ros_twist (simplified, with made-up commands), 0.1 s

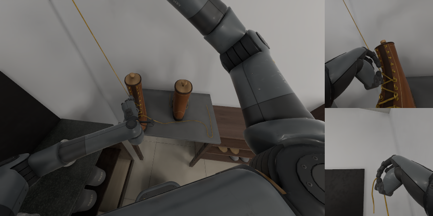R 602 134 709, -4 98 -17, 53 17 83, 0, tips 17 38 108, 24 51 109, 6 45 65, -13 42 58. L 585 26 165, 82 -11 -56, -57 -27 -78, 2, tips 17 -33 107, 25 -59 109, 6 -44 75, -13 -40 66. Base. Camera 125 -21 630, 62 -17 -76, -27 -96 0

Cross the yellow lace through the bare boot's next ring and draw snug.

right_twist: {linear: {x: -0.006, y: 0.000, z: -0.001}, angular: {x: 0.00, y: 0.00, z: 0.00}}
right_gripper: {position: 0.000}
right_thumb: {thumb_x: 0.000, thumb_y: 0.000, thumb_z: 0.000}
right_index: {index_x: 0.000, index_y: 0.000, index_z: 0.000}
right_middle: {middle_x: 0.000, middle_y: 0.000, middle_z: 0.000}
right_ring: {ring_x: 0.000, ring_y: 0.000, ring_z: 0.000}
left_twist: {linear: {x: 0.018, y: -0.013, z: -0.031}, angular: {x: 0.00, y: 0.18, z: 0.18}}
left_gripper: {position: 0.002}
left_thumb: {thumb_x: 0.000, thumb_y: 0.000, thumb_z: 0.000}
left_index: {index_x: 0.000, index_y: 0.000, index_z: 0.000}
left_middle: {middle_x: 0.000, middle_y: 0.000, middle_z: 0.000}
left_ring: {ring_x: 0.000, ring_y: 0.000, ring_z: 0.000}
cmd_vel: {linear: {x: 0.000, y: 0.000}, angular: {z: 0.00}}
